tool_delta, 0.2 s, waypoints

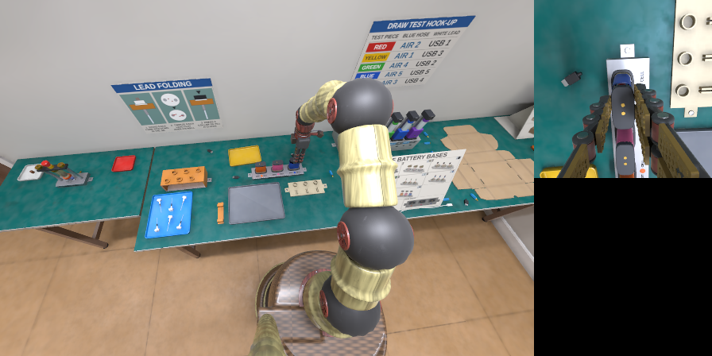R 154 819 605, 0 100 0, 12 0 -99, 27. Base. Camera 930, 0 86 51, 100 0 0

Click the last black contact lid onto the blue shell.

R500500508500500500493 B501501500
